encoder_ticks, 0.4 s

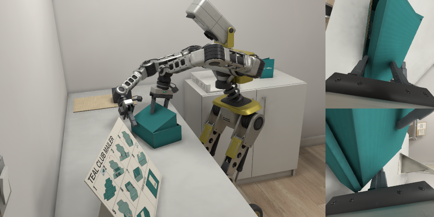R joints 77 29 -91 56 141 -55 9, 588 -63 869, 9 82 -57, 6 57 82, 0. L joints 114 5 -117 92 98 -63 -10, 463 -28 919, 27 -1 -96, 96 -5 27, 63. Torso joints 361. Base. Camera 1290 1263 1534, -51 -78 -37, -82 57 -5
2922,2375,1010,2686,3648,1423,2152,0,3340,2105,720,3096,3161,1328,1939,63,361,0,0,2048

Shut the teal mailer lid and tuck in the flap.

2922,2375,1011,2685,3649,1422,2153,0,3343,2101,708,3098,3169,1341,1941,62,360,0,0,2048
